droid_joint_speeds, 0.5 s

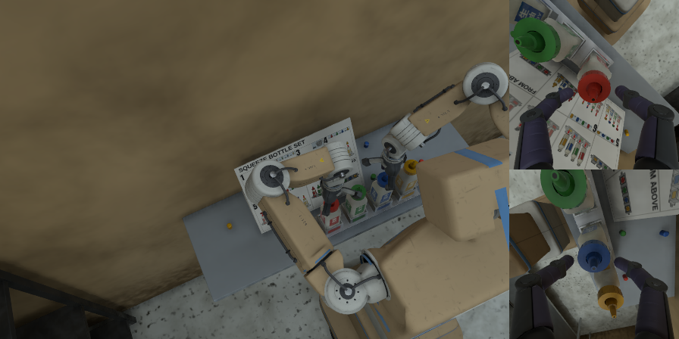R joints 118 -7 -125 104 -47 18 -139, 322 -52 993, 0 0 -100, 93 -36 0, 56, tips 0 -37 146, 0 36 146. L joints 105 15 -110 114 -70 7 141, 322 141 992, 0 0 -100, -69 73 0, 58, tips 0 38 146, 0 -37 146. Torso joints 582. Base. Camera -113 416 2286, 45 -7 -89, -40 -91 -13

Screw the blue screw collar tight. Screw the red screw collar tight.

[-0.07, -0.03, -0.04, -0.03, 0.02, -0.06, -0.01, 0.55, 0.000, 0.000, 0.000, 0.000, 0.000, 0.000, -0.06, -0.01, -0.03, -0.03, 0.02, -0.07, -0.02, 0.54, 0.000, 0.000, 0.000, 0.000, 0.000, 0.000, 0.000, 0.000, 0.000, 0.000]
